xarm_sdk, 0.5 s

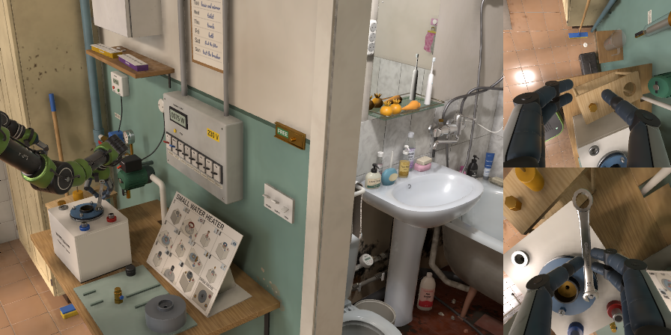R 624 109 252, 14 23 -96, 78 -62 -3, 9, tips 0 -13 144, 12 13 146, -12 12 146. L 550 440 321, 31 14 -94, 87 -44 22, 42, tips 0 30 146, 12 -28 146, -12 -29 147. Base. Camera -408 -1610 1207, 68 62 -40, 67 -74 1
right.set_servo_cartesian([623.7, 109.4, 252.1, -178.0, -15.7, 50.8])
right.set_gripper_position(58)
right.move_thumb(0.0, -12.9, 143.9)
right.move_index(11.5, 13.1, 145.7)
right.move_middle(-11.5, 12.5, 145.9)
left.set_servo_cartesian([550.3, 439.8, 321.5, 166.6, -15.1, 66.8])
left.set_gripper_position(280)
left.move_thumb(0.0, 30.0, 145.6)
left.move_index(11.5, -28.5, 146.4)
left.move_middle(-11.5, -28.9, 146.6)
base.move(0.0, 0.0, 0.0)

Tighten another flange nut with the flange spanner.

right.set_servo_cartesian([629.7, 103.1, 252.5, -178.0, -15.9, 43.7])
right.set_gripper_position(0)
right.move_thumb(0.0, -0.9, 138.9)
right.move_index(11.5, 5.1, 142.7)
right.move_middle(-11.5, 2.7, 142.0)
left.set_servo_cartesian([550.0, 439.6, 321.6, 166.6, -15.2, 66.8])
left.set_gripper_position(283)
left.move_thumb(0.0, 29.9, 145.0)
left.move_index(11.5, -28.7, 146.4)
left.move_middle(-11.5, -29.0, 146.7)
base.move(0.0, -0.1, 0.0)
